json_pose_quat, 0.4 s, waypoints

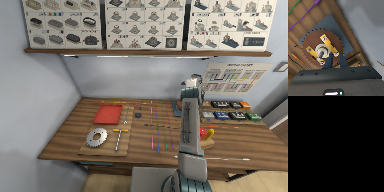R 723 -228 104, 0 -1 -100, 86 -51 0, 20. Base. Head 2 41. Camera 8 154 760, 75 3 -66, 4 -100 0
{"arm": {"position": [0.723, -0.228, 0.104], "rotation": [0.002, 0.869, 0.495, -0.002], "gripper": 0.020}, "base": [0.000, 0.000, 0.000], "head": [0.040, 0.719]}

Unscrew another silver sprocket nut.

{"arm": {"position": [0.723, -0.227, 0.099], "rotation": [0.002, 0.868, 0.497, -0.002]}}
